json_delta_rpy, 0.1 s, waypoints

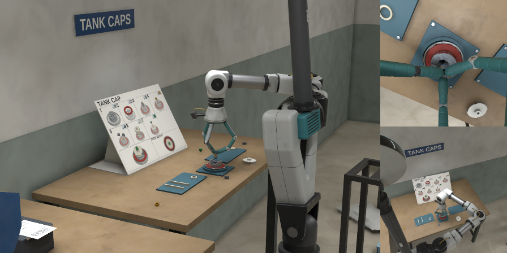R 456 -348 47, 0 0 -100, 3 -100 0, 5, tips 0 -7 167, 8 4 167, -9 5 167. Base. Camera -500 1575 731, 47 -85 -25, -87 -48 0

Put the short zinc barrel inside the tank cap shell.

{"arm": {"position": {"x": -0.5, "y": -0.8, "z": -1.3}, "rotation": {"roll": -0.1, "pitch": 0.0, "yaw": 0.0}, "grip": 0.00, "thumb": {"thumb_x": 0.0, "thumb_y": 1.1, "thumb_z": -1.0}, "index": {"index_x": -3.9, "index_y": -1.8, "index_z": -2.6}, "middle": {"middle_x": 4.0, "middle_y": -1.7, "middle_z": -2.0}}, "base": {"forward": -0.5, "left": 0.0, "turn_left": 0.0}}
